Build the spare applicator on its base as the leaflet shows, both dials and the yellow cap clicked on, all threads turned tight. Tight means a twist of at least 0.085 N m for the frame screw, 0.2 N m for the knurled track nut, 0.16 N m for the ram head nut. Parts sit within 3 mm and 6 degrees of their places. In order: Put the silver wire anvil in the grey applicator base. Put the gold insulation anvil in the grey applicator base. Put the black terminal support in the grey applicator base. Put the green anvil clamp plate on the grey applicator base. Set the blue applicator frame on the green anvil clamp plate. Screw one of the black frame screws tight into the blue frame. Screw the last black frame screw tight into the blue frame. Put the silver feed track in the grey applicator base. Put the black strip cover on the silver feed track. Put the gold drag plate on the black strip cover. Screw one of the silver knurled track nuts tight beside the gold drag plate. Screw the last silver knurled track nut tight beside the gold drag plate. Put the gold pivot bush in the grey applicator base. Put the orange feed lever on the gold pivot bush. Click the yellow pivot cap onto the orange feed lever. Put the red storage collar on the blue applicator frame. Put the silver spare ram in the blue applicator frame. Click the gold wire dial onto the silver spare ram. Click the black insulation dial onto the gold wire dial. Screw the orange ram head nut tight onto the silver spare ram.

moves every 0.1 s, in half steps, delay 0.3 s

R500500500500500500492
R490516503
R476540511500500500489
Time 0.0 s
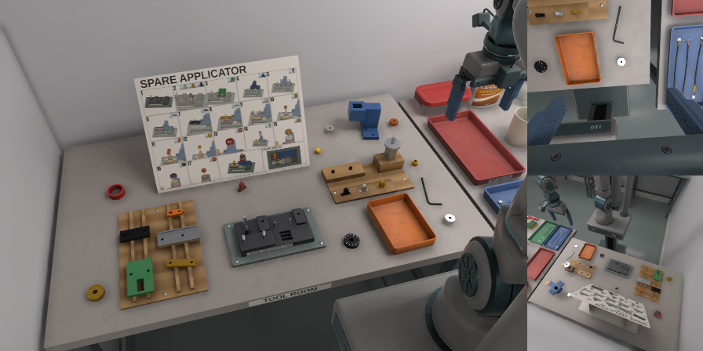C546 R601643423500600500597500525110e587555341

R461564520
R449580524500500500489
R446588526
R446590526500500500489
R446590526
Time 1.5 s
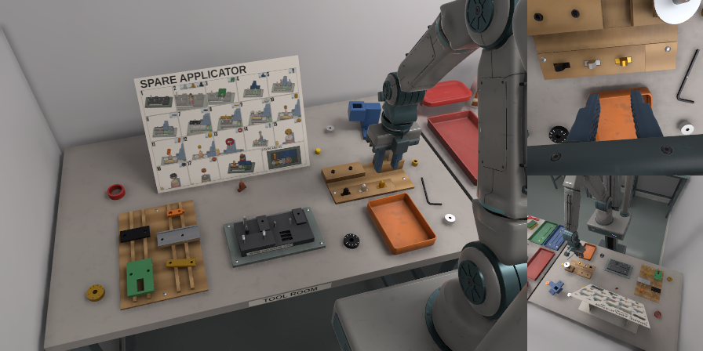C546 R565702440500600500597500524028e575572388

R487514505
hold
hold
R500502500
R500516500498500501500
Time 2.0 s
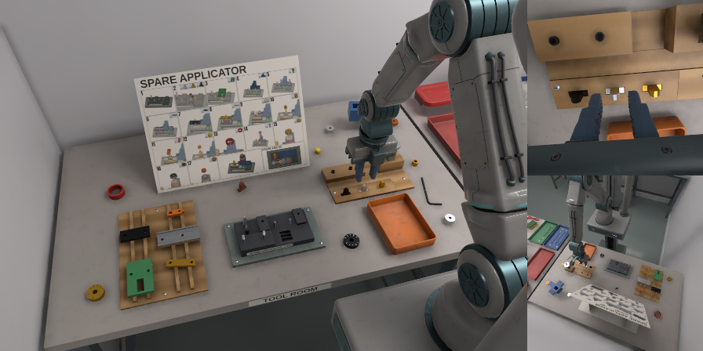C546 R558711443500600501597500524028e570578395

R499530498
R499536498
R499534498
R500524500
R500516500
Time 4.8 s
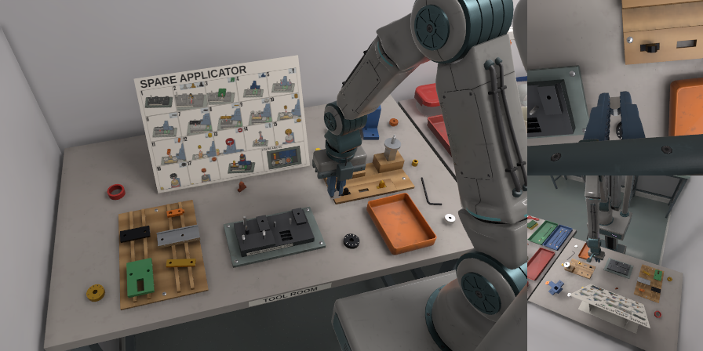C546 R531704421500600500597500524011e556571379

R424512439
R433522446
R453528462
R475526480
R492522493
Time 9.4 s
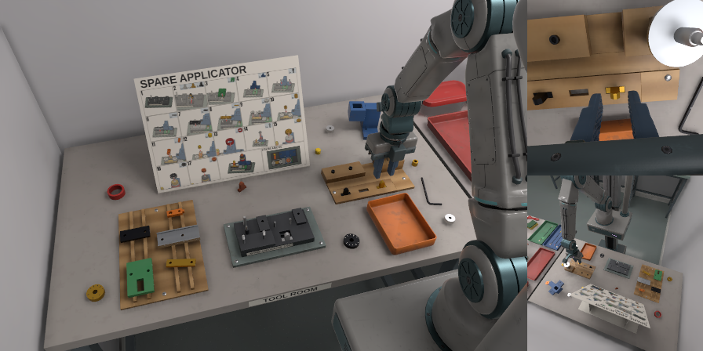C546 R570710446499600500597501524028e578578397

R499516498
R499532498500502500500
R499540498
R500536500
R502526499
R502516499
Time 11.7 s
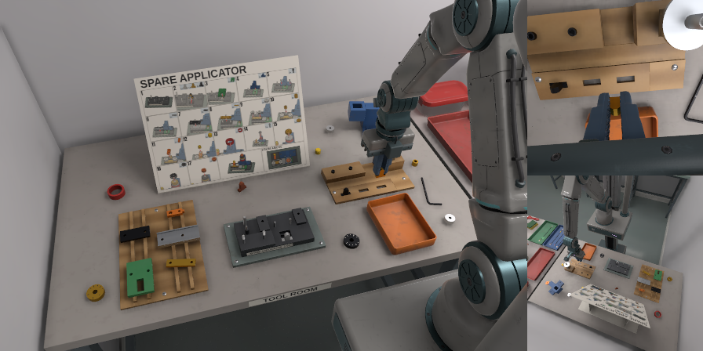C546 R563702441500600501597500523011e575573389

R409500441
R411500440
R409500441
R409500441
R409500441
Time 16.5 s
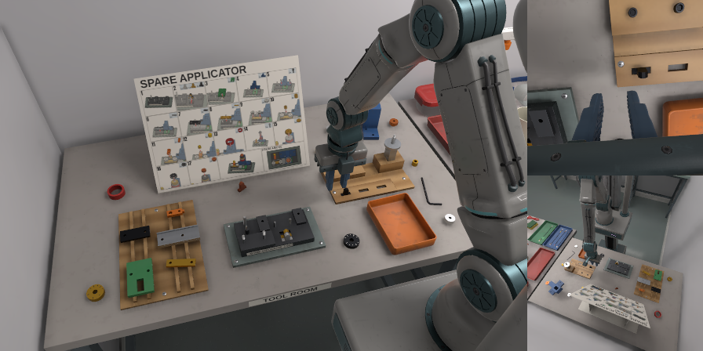C546 R541708436499600500597501523026e563576391

hold
R500500500500500500500
hold
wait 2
R498516501
R497532499
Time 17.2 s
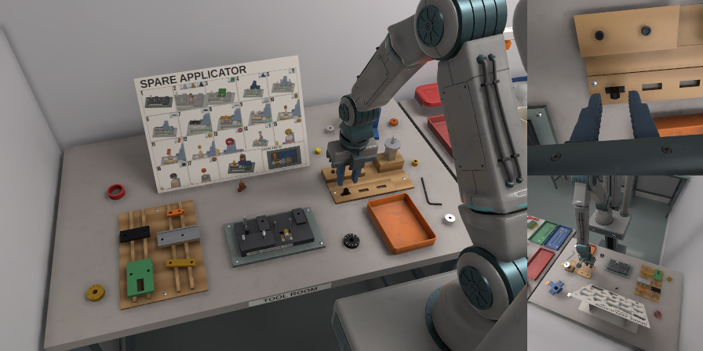C546 R545711440500600500597500524029e565579394

R499540498
R500534500
R502524499
R500516500
R500508500
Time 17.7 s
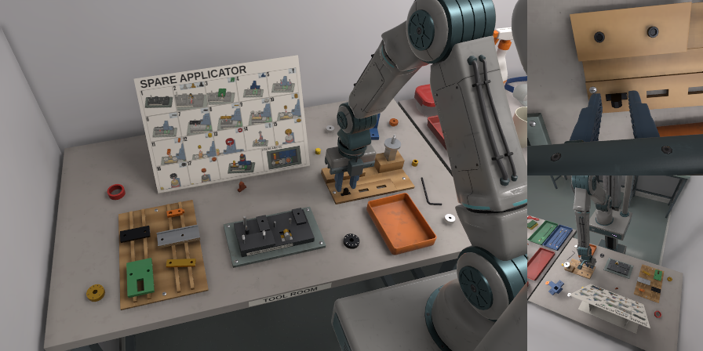C546 R545717439500600500597500523029e563583398

hold
hold
R500500500500500500471
hold
hold
hold
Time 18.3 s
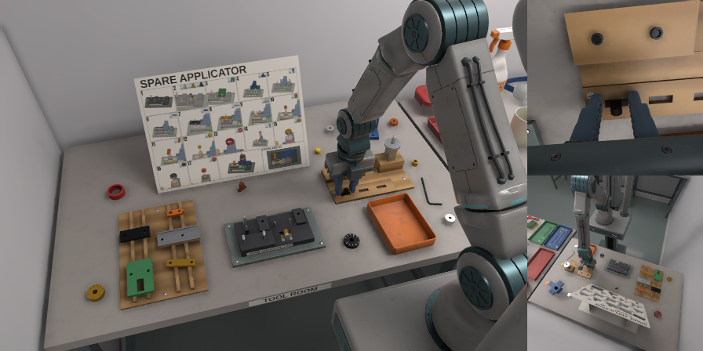C546 R545720439500600500597500523029e562584399

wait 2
R502478499
R499458498
R490446490
R474450478
R452454460
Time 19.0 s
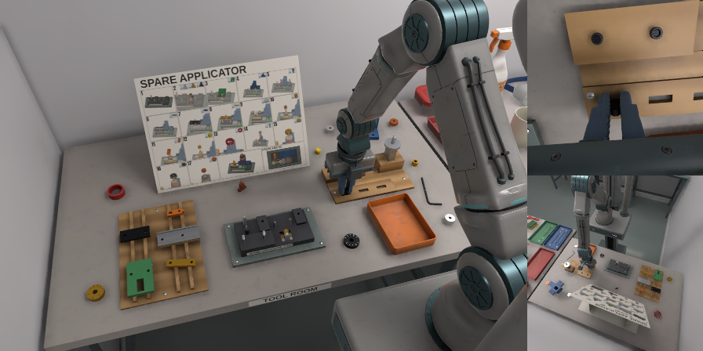C546 R545717439500600500597500523011e563581397

R434458445
R423462438
R421466434
R421468434
R422470436
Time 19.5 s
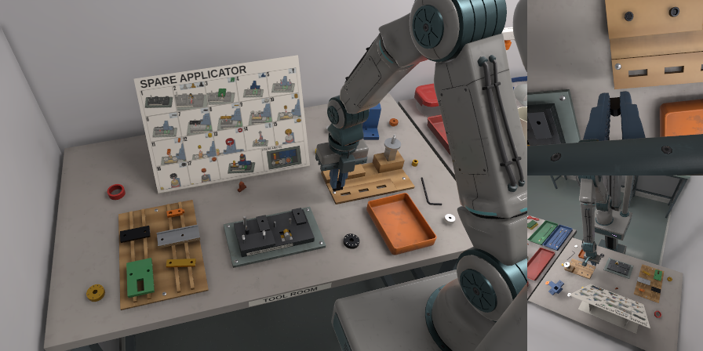C546 R534705430500600501597500523011e559573384

R421480434
R422496436
R435530447
R453560462
R472562479
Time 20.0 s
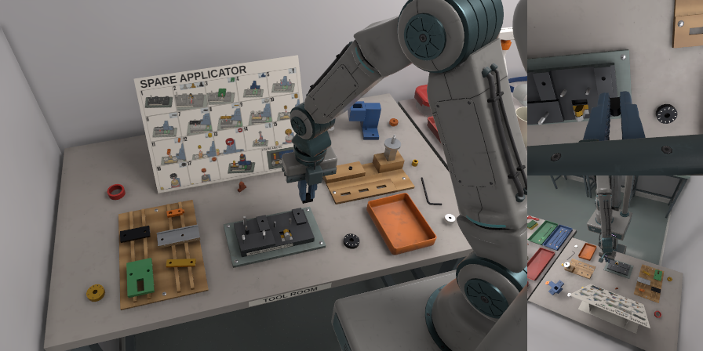C546 R514698413500600501597500523011e550570372

R485546490
R495530496
R500520500
R501510502
hold
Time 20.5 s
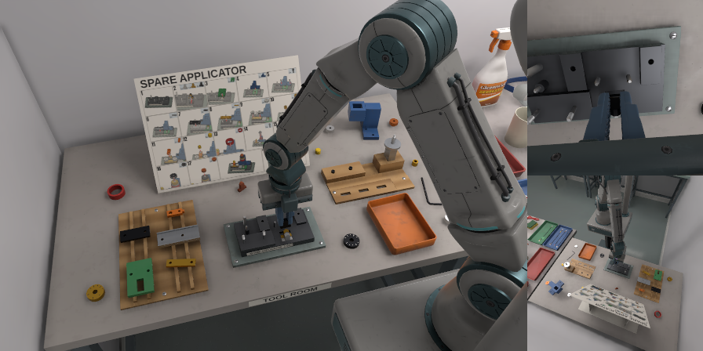C546 R505710406500600500597500523011e540577375

R502500499
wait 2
R500502500
R500506500
R500508500
R500510500
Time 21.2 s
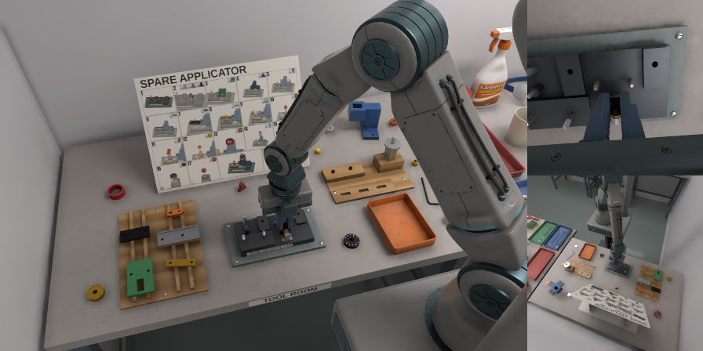C546 R505712406500600500597500523011e540578376

R500512500
R500512500
R500508500
hold
hold
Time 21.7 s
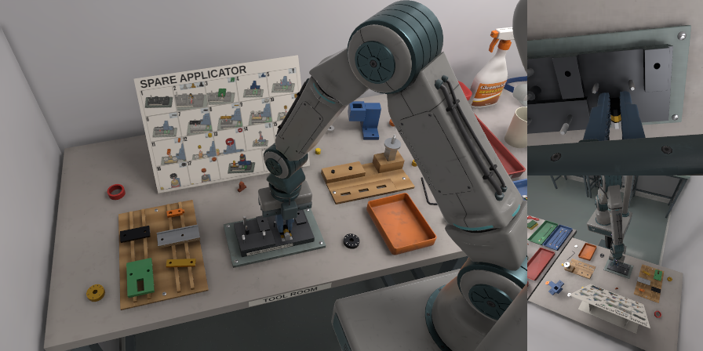C546 R505715406500600500597500523011e538579377

R500502500500500500510
R500502500500500500508
hold
hold
R502488499
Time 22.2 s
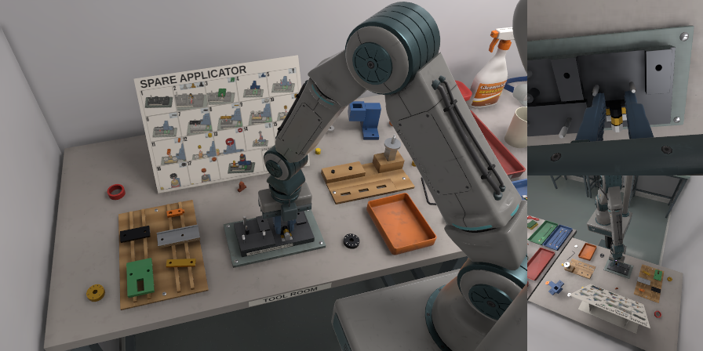C546 R505715406499600500597501524019e538580378

R500468500
R488446495500488500510
R471430489500470500500
R444438479500454500511
R420458469500448500500
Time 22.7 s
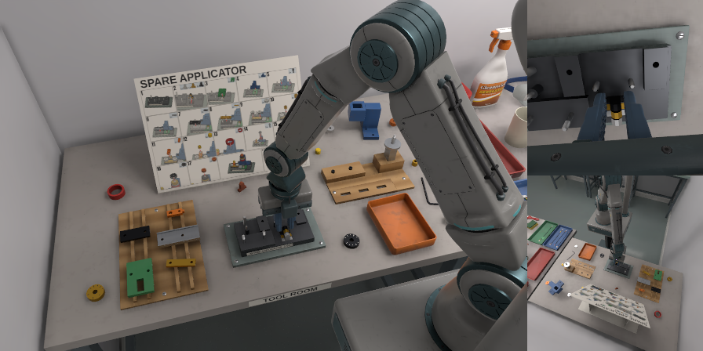C546 R504710405499600500596501526029e541576375

R404480465500448500509
R399494463500450500500
R398500461500450500509
R398500461500452500500
R396500462500452500509
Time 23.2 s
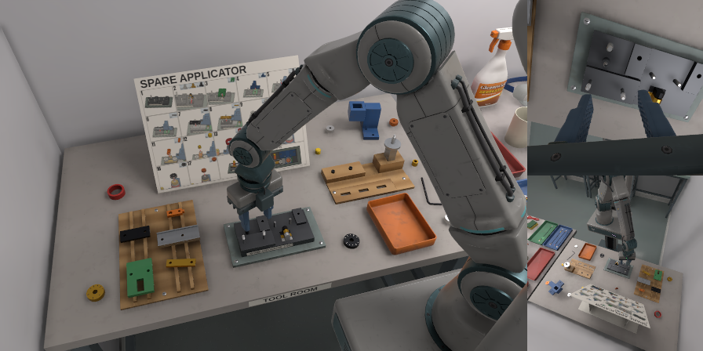C546 R484700398499600500576500565049e538576371

R398500461500452500500
R398500461498452501510
R398500461499452503500
R399502463501452502509
R399504463500450500500
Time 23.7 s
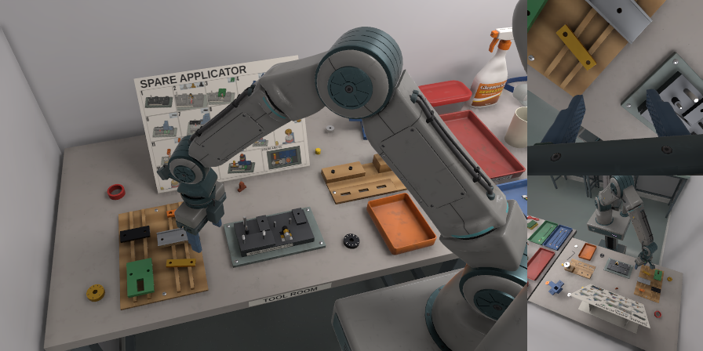C546 R457700387500600499541501591077e525587371

R401516464500448500511
R408536467501446502500
R427550472501450502505
R453554483500462500500
R477540492500476500500
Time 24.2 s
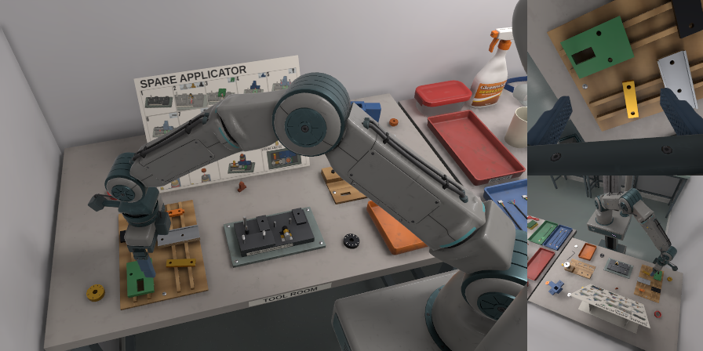C546 R431703378500600499496501600097e510605370

R492520498
hold
hold
hold
hold
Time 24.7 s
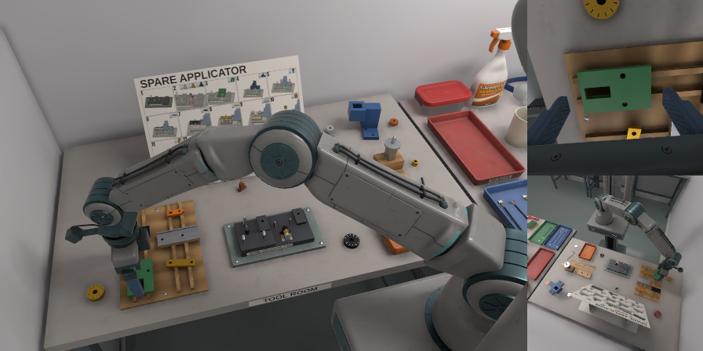C546 R424712375500600499477500597102e504615369

hold
hold
R502498499
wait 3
R498520501498498501500
R497536502
R498538501
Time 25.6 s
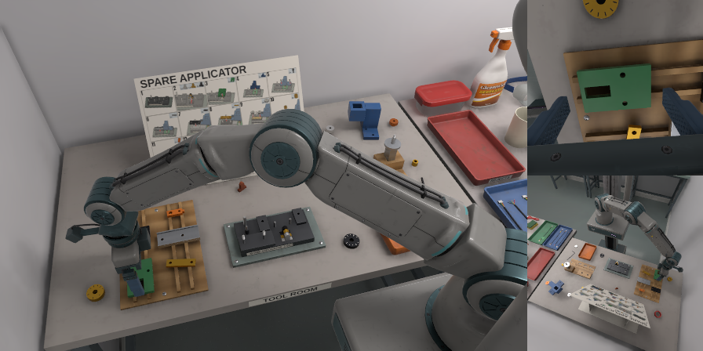C546 R425712375500600500477500597102e504615369

R499522498501500502500
R500508500
hold
hold
R500500500500500500460
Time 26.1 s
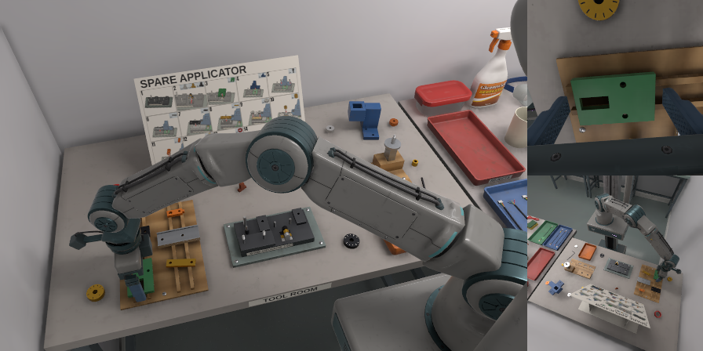C546 R424718375499600499476501597102e503619369

R502500499500500500460
R500500500500500500460
R500500500500500500490
R500500500500500500490
R500500500500500500490
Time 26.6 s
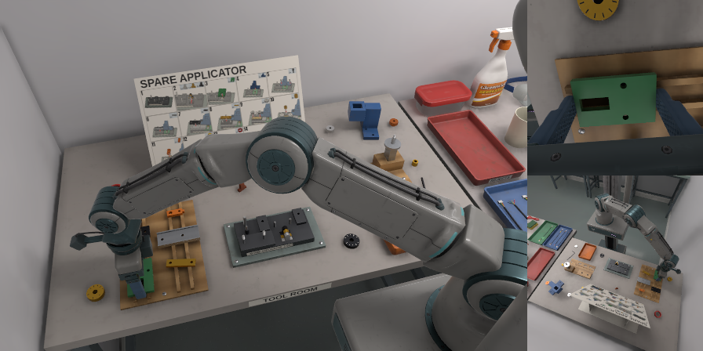C546 R424718376499600499476501597086e503619369

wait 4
R502480499
R505458502
R530446513
R561452523
R585462532
R597470537
R601478539
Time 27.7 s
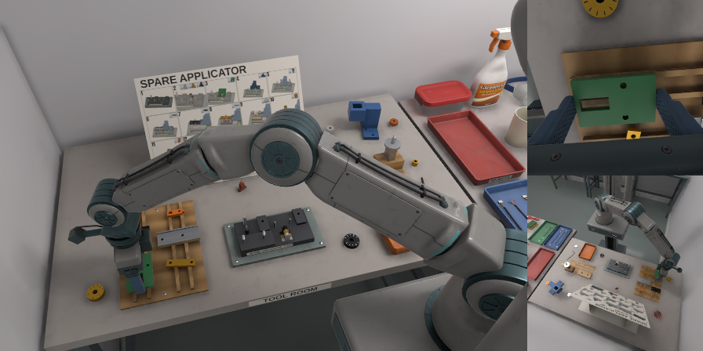C546 R428711377499600499476500597086e508609371

R601480539
R601480539
R602480539
R602480539
R600480538
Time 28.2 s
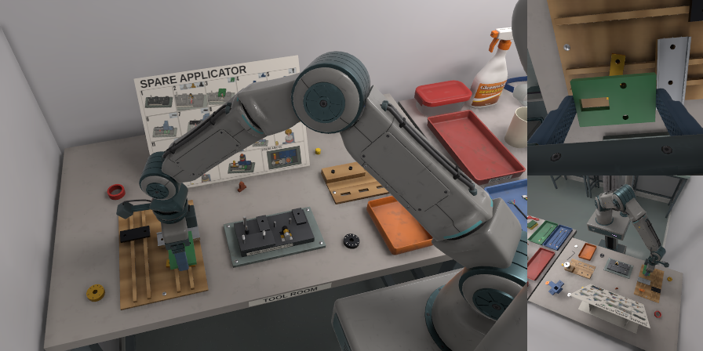C546 R453705387498600499476500597086e525591378

R600480538
R601480539
R601482539
R601490539
R593512535
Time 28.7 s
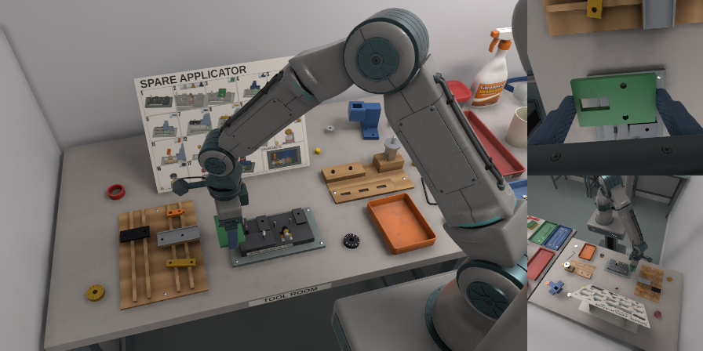C546 R479700397498600499476500597086e543579380

R581534530
R554544522501500497500
R528540512
R508528502
R503518501
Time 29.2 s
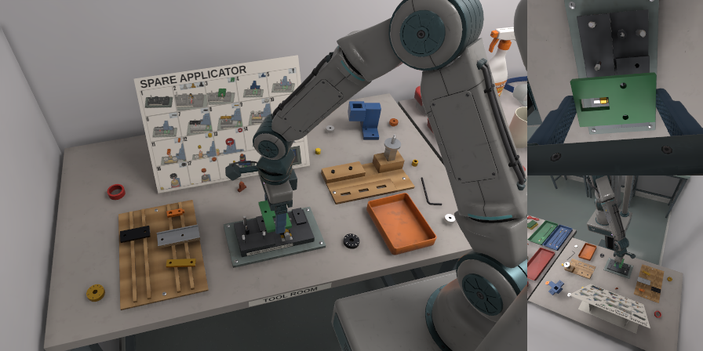C546 R503704407499600499476500597086e553576384

R502508499
hold
R500498500
hold
hold
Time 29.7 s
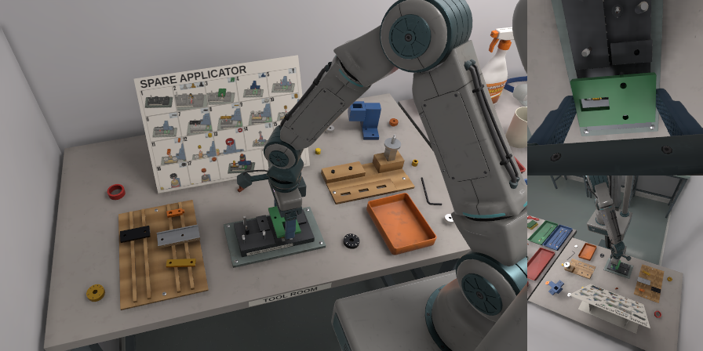C546 R504709407500600500476500597086e551578386

R500502500
R500504500
R500506500
R500508500501500502500
R500514500
R500520500
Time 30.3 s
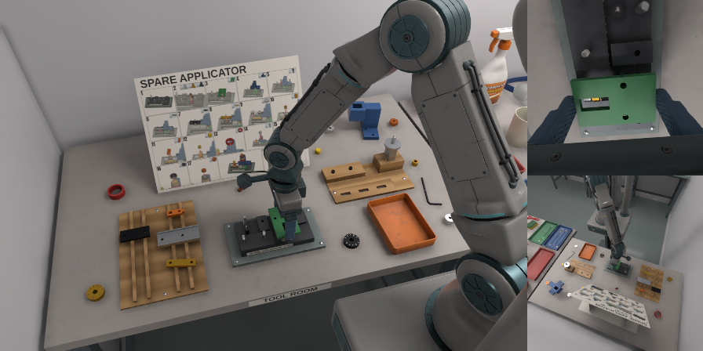C546 R504710407500600500476500597086e550579387

R500522500
R500520500
R500510500
hold
hold
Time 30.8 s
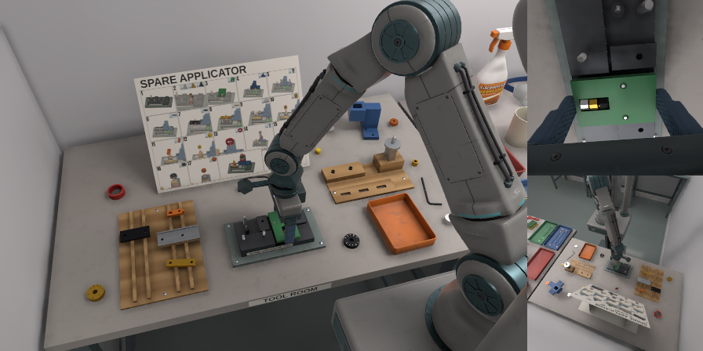C546 R504715407499600500476500597086e548581388

hold
hold
R501500502500500500510
R501502502500500500507
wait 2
R502484499500506500500
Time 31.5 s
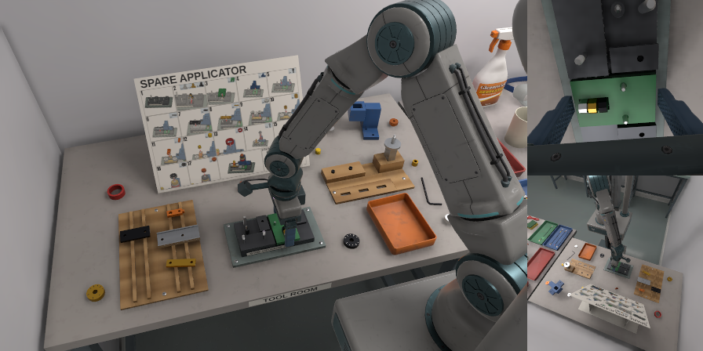C546 R504716407499600500476500597093e548582389

R503460501500518500500
R506432506500538500495
R510412513500560500500
R520414530500578500495
R534432552500586500500
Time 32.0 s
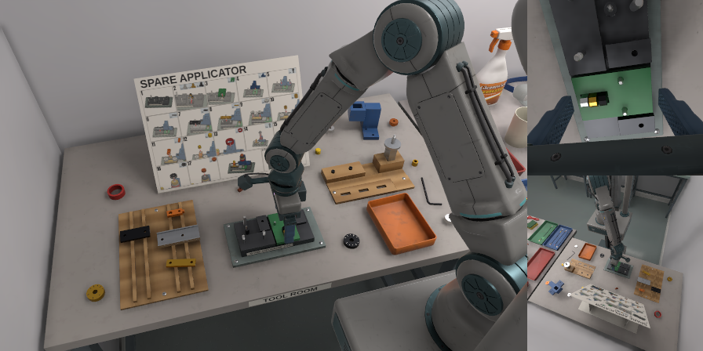C546 R505708408499600500490500599088e551577385

R545458571500586500496
R555482584500582500500
R559496588500580500497
R560500590500578500500
R559500591500576500496
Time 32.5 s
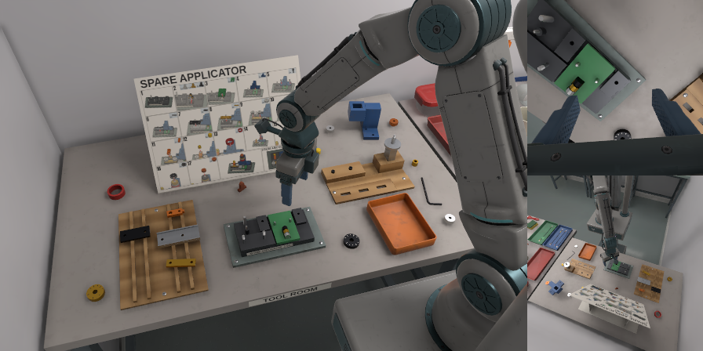C546 R514693422499600501559500581079e558571379

R559500591500576500500
R560500590500578500496
R560500590500578500500
R560500590500576500496
R559500591500576500500
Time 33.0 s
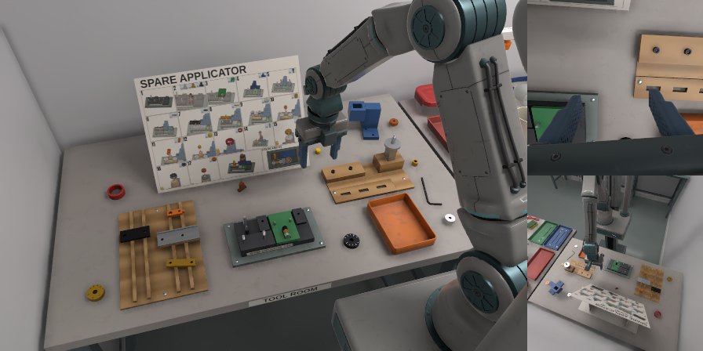C546 R529693446499600500597501523068e560575387

R559500591500576500496
R559500591502576499500
R560500590502578499496
R560500590500578500500
R560500590501576502496
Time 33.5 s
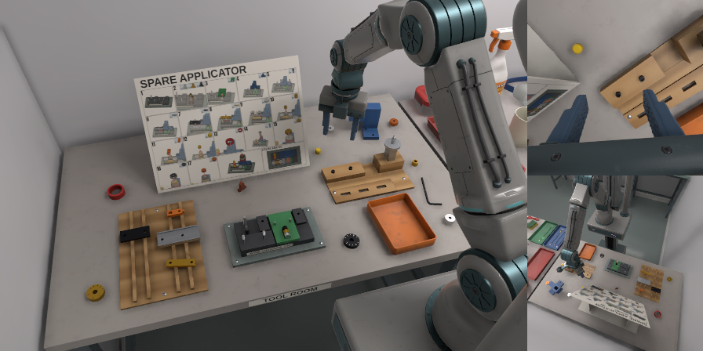C546 R545693470500600500589500455060e560584399

R560500590503576501500
R558502589502578499496
R557504587500584500500
R551510577500574500500
R542516561500554500500
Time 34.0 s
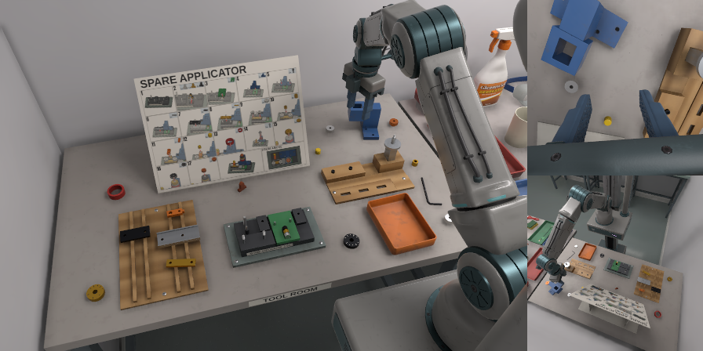C546 R560693493500600500539501408048e562600412

R527516540502532499500
R511510519503514501500
R503500505
hold
hold
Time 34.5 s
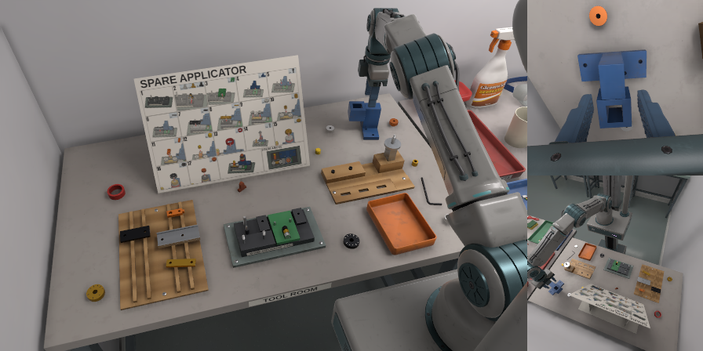C546 R569697507500600500497500400048e567615421

R502518499499500498500
R502534499
R502542499
R500538500
R500534500
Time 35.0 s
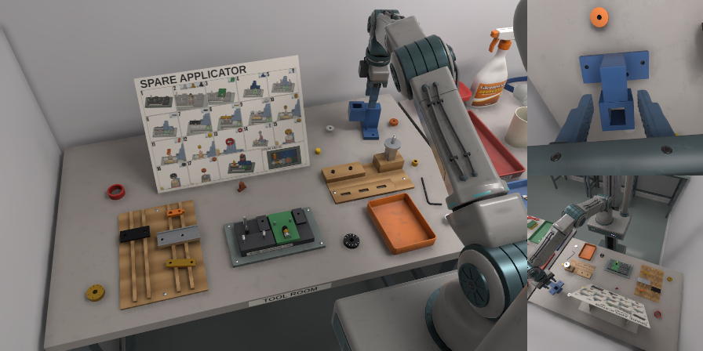C546 R569700507500600500497500400048e567617422

R500532500
R500526500
R500518500
hold
hold
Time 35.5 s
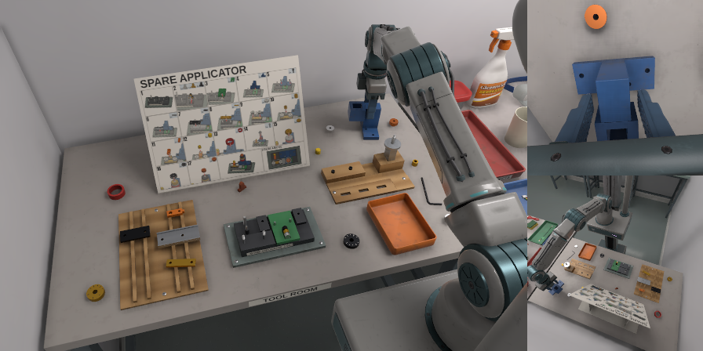C546 R570709507500600500497500400048e567621423

hold
R500500500500502500460
R500500500500502500460
R500500500500500500460
R500500500500500500490
R500500500500500500490
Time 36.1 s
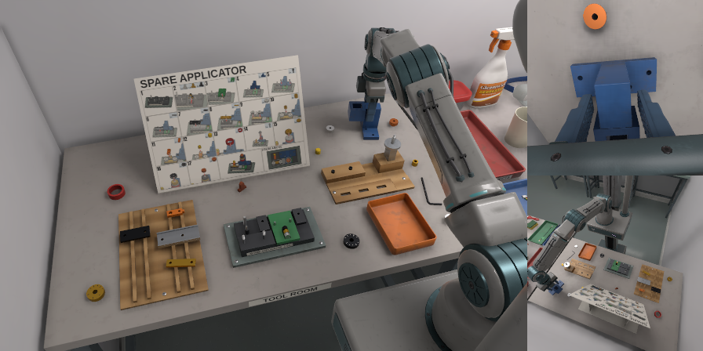C546 R570710507500600500496500400030e567621423

R500500500500500500490
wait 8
R499480498
R499456498500496500500
R493420492500482500500
R487396482503468501500
R471396457501456502500
R456418435500450500500
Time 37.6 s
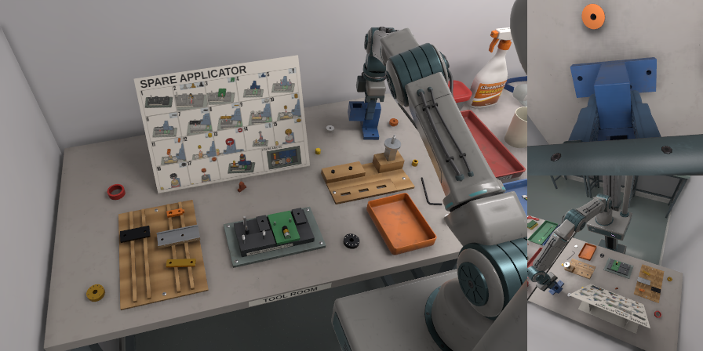C546 R569707506500600499498499400030e567618422

R443448420500450500500
R437476409500454500500
R438488407500456500500
R438488407498456501500
R439486408498456501500
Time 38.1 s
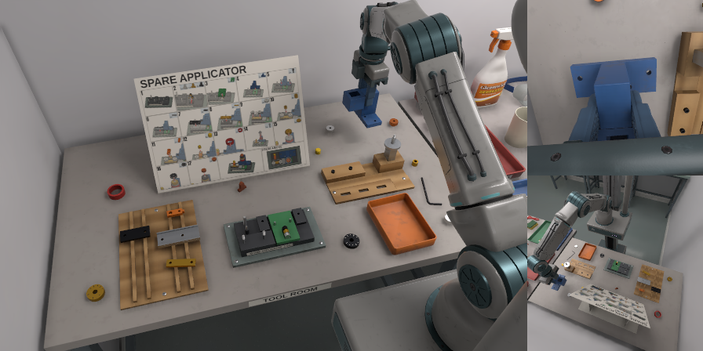C546 R559689492500600501538501408030e561595408

R437488409498456501500
R439488408500456500500
R438488407500456500500
R438488407500458500500
R436490408498458501500
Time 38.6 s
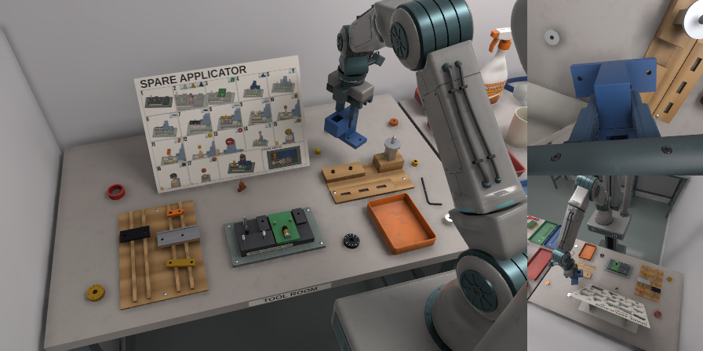C546 R543689469500600501572500430030e557581394

R439490408498456501500
R439488408498456501500
R439488408498456501500
R439488408500456500500
R439490408500456500500
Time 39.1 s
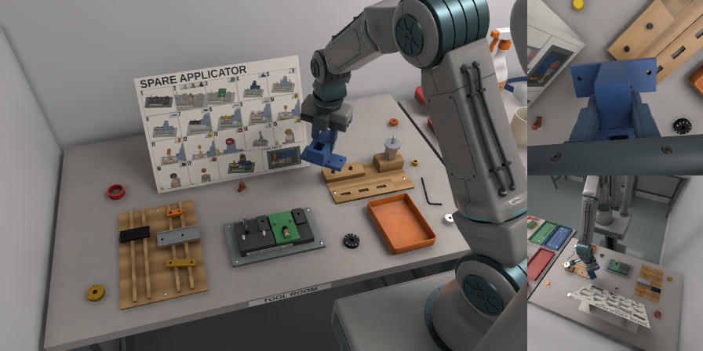C546 R527689445500600501593500463030e554573381

R439492408500456500500
R441502412498456501500
R446512420498458501500
R463520443498468501500
R480520468500480500500
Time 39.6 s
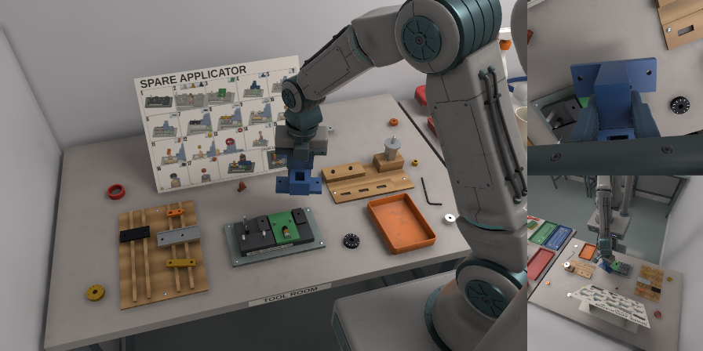C546 R511690421500600501600500503030e551569371

R495514487500490500500
R500508496
R502500499
hold
hold
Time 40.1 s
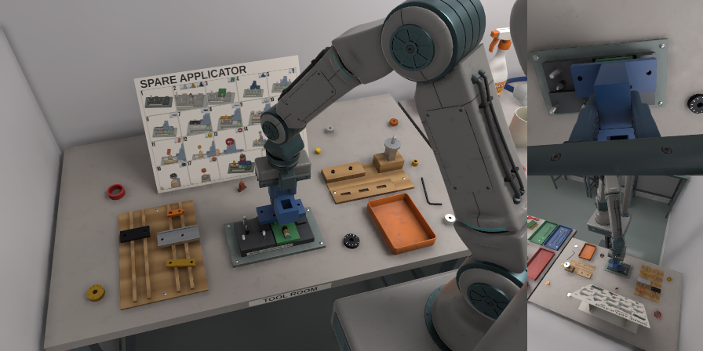C546 R503697410499600500597501524030e547571372

hold
hold
hold
R502488499
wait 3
R502492499
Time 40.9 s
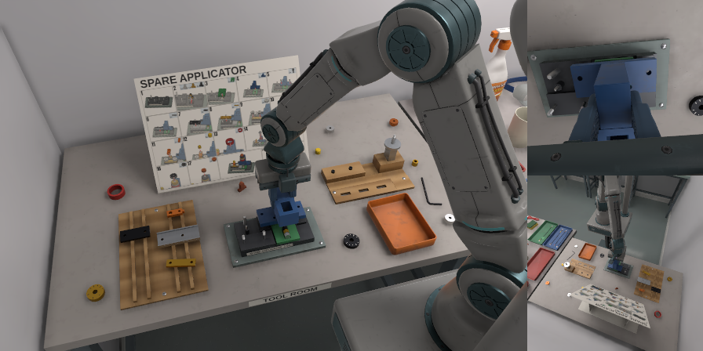C546 R503697410499600500597501524030e547571372

R502494499499502498500
R502496499
R502496499500500500500
R502498499
R502500499
R502502499
R502502499
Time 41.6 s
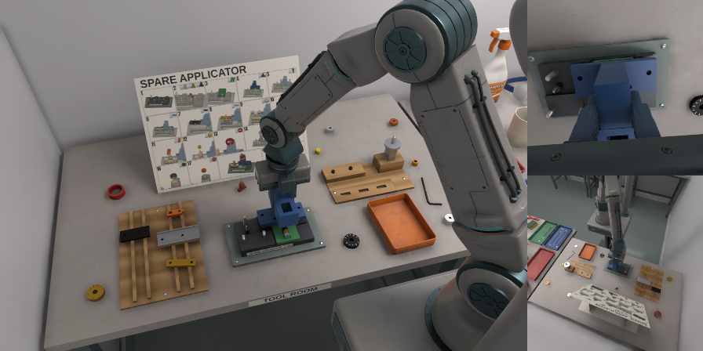C546 R504699410500600500597500523030e546572373

hold
hold
hold
hold
R501500497500500500510
